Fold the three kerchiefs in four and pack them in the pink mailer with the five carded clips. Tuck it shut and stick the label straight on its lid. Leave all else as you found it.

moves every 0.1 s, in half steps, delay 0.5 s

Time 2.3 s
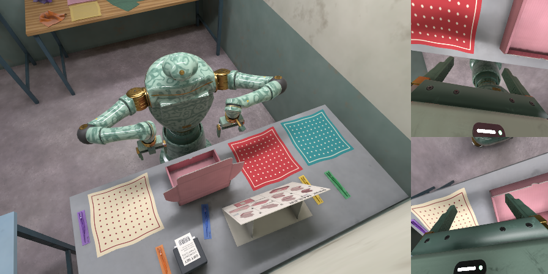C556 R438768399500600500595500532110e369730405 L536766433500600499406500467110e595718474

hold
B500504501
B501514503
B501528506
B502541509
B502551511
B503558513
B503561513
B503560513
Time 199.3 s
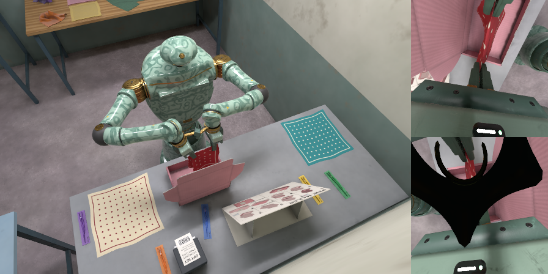C556 R489745385540591496539479410003e398709391 L514746396507598480461521590004e566709449

R505506470486500494500 L505506470486500494500
R506510463483500493500 L506510463483500493500
R507510465483502493500 L506510463483502493500
R507512470482502491500 L507512465483502493500
R507514470482500491500 L506514468483500493500
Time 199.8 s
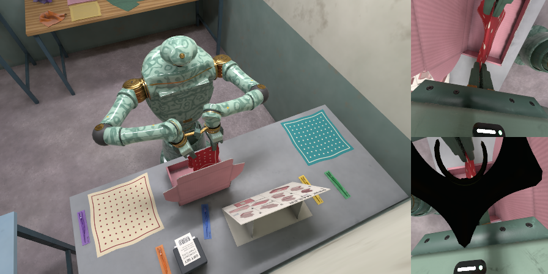C556 R490745385541591496539479410003e397710391 L514746396507598480461522590004e566709449

R507516470482500491500 L508516471483500493500
R508516471485500492500 L508516471483502493500
R510518475485500492500 L509518473484502495500
R510520475486502494500 L510520475486500494500
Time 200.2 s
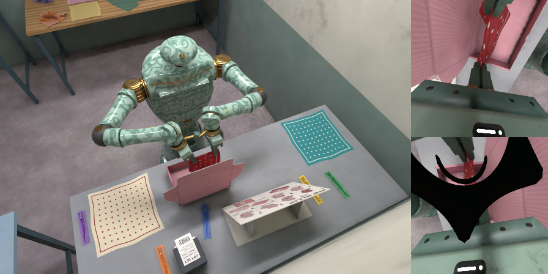C556 R491747378544589487537469413003e396711391 L516748389511595470463532587004e565713448

R510524477486502494500 L510524477486500494500
R510528477488500495500 L510528477487500496500
R510530479488500495500 L509530478488500495500
R509532482488500495500 L508532480488500495500
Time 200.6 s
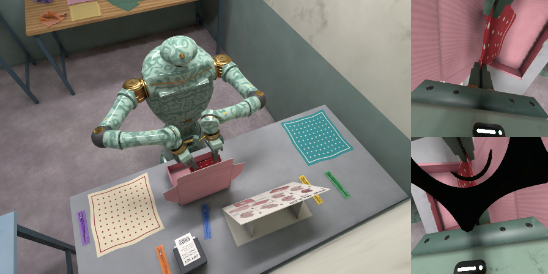C556 R492751371550583475535455418003e395715391 L517752382516589458466545582004e565719447

R506530486487500493500 L506530486488500495500
R504528491488500495500 L506530490489500497500
R503528494 L502528495492500497500
R501526497497500499500 L501526497
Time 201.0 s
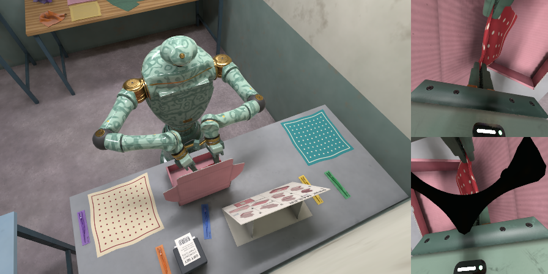C556 R494757366552579467532446422003e395720391 L519757377519584449468554578004e565725447

R500526500 L500526500
R500524500 L500524500
R500516500 L501516502
L501506502
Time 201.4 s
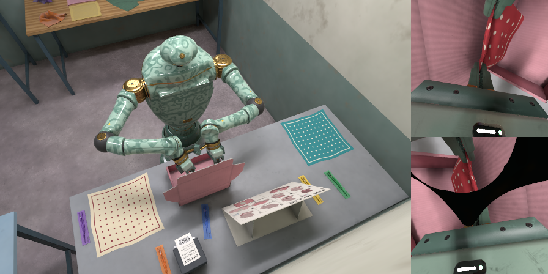C556 R496763363555574461530439427003e394724391 L521764373522579443470561573004e565731448

hold
hold
hold
hold
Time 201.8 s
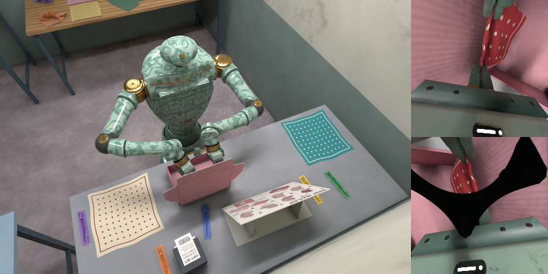C556 R496768363555574461530439427003e394727391 L521769373522579442470562573004e565734448

hold
hold
R501512502502500499500 L500512500503500501500
R499522503503500501500 L499522503504500503500
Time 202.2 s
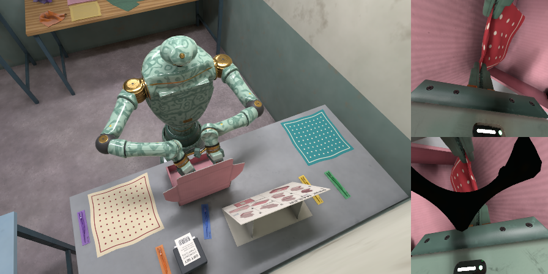C556 R496769363555574461530438427003e394727391 L521769373522579442470562573004e566734449

R496526509506500503500 L496526509506500503500
R495524516509500504500 L493522517509500504500
R491520522512500505500 L490520523512500505500
R489520526512500505500 L489520526513500504500
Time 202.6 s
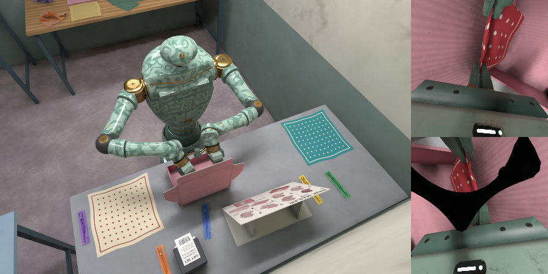C556 R496769363555574461530439427003e394727391 L521769373522579442470562573004e565734448

R486520530514500506500 L488520529514500506500
R488520529517500507500 L488520529516500505500e498510501
R488520529517498507500 L490520528517500507500
R488522529517498507500 L490522528517500507500
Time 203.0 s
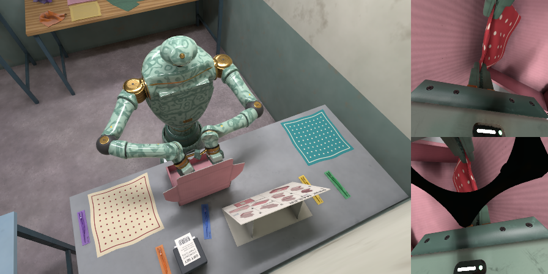C556 R495774365554576464531442424003e395729391 L520774375520582446469558575004e565736449

R488522529515500508500 L490522528517500507500
R489522526515500508500 L488522529514500506500
R489524526514500506500 L489524526514500506500
R488526524513500504500 L490524525514500506500
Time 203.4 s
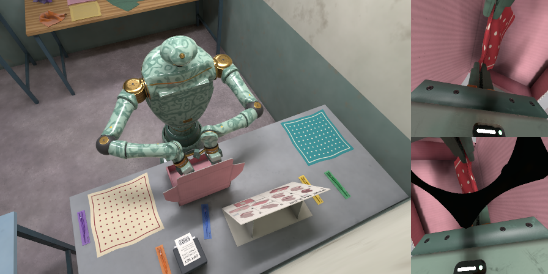C556 R493778370551582472533452419003e394729391 L518778381517587455467548581004e565737449

R490524523512500505500 L490524523513500504500
R490524523513500507500 L490524523512500505500
R490526525513500507500 L490526525512500505500
R490526525514500506500 L490526525513500504500
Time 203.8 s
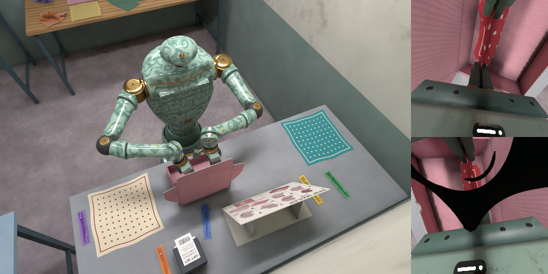C556 R490783377546587483536464414003e394731391 L515784387512593466464536586004e565739449

R490524523513500504500 L490524523514500506500
R489524522513500504500 L490522521513500507500
R491524522512500505500 L491524522512500505500
R491522522510500506500 L491524522511500503500
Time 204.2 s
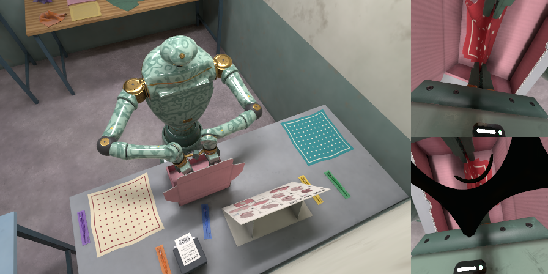C556 R488788382542590491537474411003e394733392 L513789392508596475463526589004e565741450

R490522521509500504500 L491522522511500503500
R490522521511500503500 L490522521509500504500
R492522520511500503500 L490522521509500504500
R492520520509498504500 L492520520511500503500
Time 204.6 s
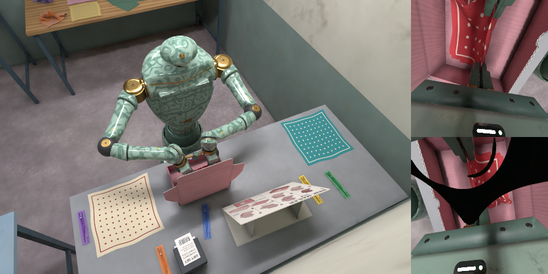C556 R486793386540592499538483409003e394735392 L511793396505598483462517591004e565743450

R492518520509498504500 L494516519511500503500
R493516517509500504500 L493514517508500503500
R494512514506500503500 L494514514506500503500
R495510512504500503500 L495512512
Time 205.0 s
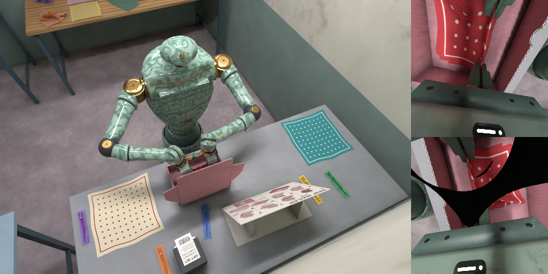C556 R484799391536593507538492408003e394738392 L509799401502600491462509592004e564746451

R496506509503500501500 L497506508
hold
R500500500
hold
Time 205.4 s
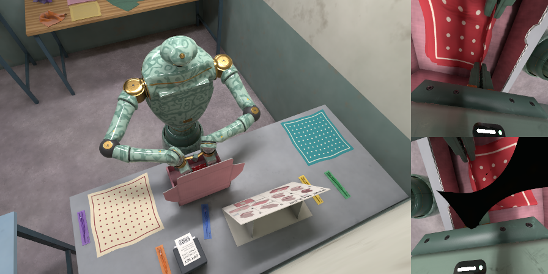C556 R483802394534593513538499408003e394739393 L508803405499600498462502592004e564748451

R500500500500500500521 L500500500500500500520
R501498497 L501498497
R501494497 L501494497
R499484498 L502486499
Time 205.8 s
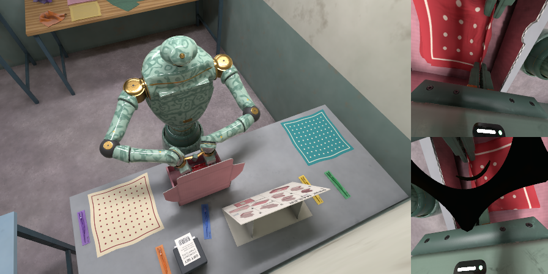C556 R482803396533593514539500408003e394740393 L507804406499600499462501592004e564749452

R497476499 L503476501
R495464498 L504464503
R495454498 L505454504
R495448498e494466497 L505448504
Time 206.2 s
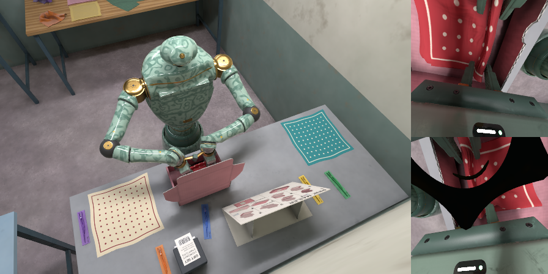C556 R482803395533593514539500408024e394740393 L507804406499600499462500592024e564748452

R496444497 L504446500
R501440493 L504440495502500499500e503464492
R503436489 L504436491
R505442488 L504442487
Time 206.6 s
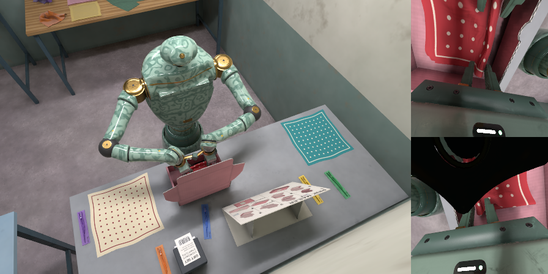C556 R482798395533593514539500408024e393736392 L508798406499600499462501592024e566744451

R506454490499502503507 L507454487500502500506
R511470494498504505500 L519468493500504500500
R516484501496508509512 L536478500500508500506
R526492507497510511500 L558484508500510500500
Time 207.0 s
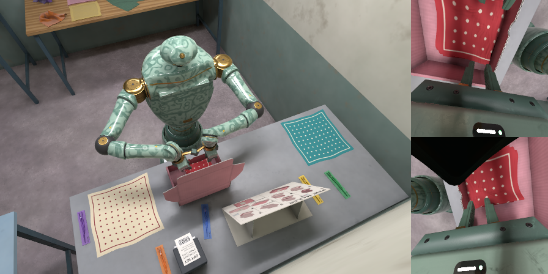C556 R481785394534593514538500408024e392729392 L509786406499600499461500592024e567735449

R534492509497510511506 L574486513500510500506
R540494513495510512500 L591488519501510497500
R544496516495510512506 L599492521501510497505
R546496515497510511500 L601494522502508499500e554508557
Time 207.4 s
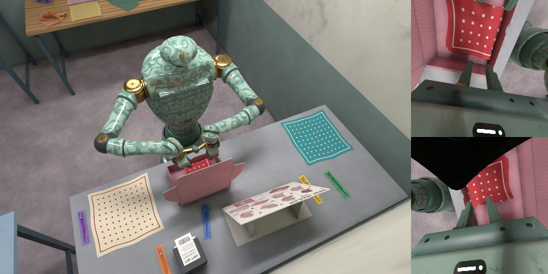C556 R483777392532594513537500407036e396724390 L512777403499600499463500593036e569730450

R545494513497508511504 L600496518502508499504
R542496512497508511500 L592496513499510498500
R538498512497508511500 L586498510499510498500
R537496510497508511500 L581500505500508500500
